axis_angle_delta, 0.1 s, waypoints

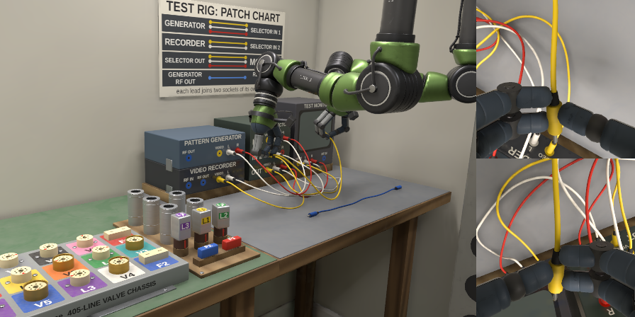R 426 -123 174, 35 6 -93, 31 93 17, 4, tips 0 -11 126, 12 11 129, -12 11 130. L 424 171 155, 8 -30 -95, -18 93 -31, 4, tips 0 10 126, 12 -11 129, -12 -11 130. Base. Camera -328 1110 413, 66 -72 -21, -73 -68 3

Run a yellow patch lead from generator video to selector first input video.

right position: 7.2 7.6 -1.1; rotation: -0.28 0.49 0.83 21.6; gripper: 0.0; thumb: 0.0 0.8 -0.5; index: 0.0 -0.7 -0.4; middle: 0.0 -0.9 -0.5
left position: 7.9 1.0 -1.2; rotation: -0.07 -0.09 -0.99 18.7; gripper: 0.0; thumb: 0.0 -0.7 -0.4; index: 0.0 0.7 -0.4; middle: 0.0 0.9 -0.5
base: 0.1 0.0 0.0
